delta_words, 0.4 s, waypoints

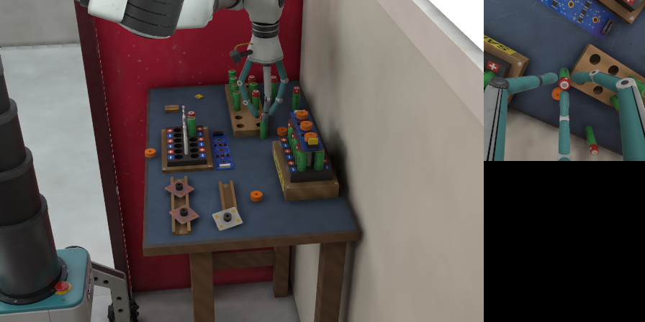R 48 739 1338, 0 100 0, -10 0 99, 25, tips 0 -19 199, 17 10 199, -16 9 199. Camera 804, 0 55 84, 100 1 0

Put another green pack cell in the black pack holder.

R right 0 close 13t500508500i494496500m505496500
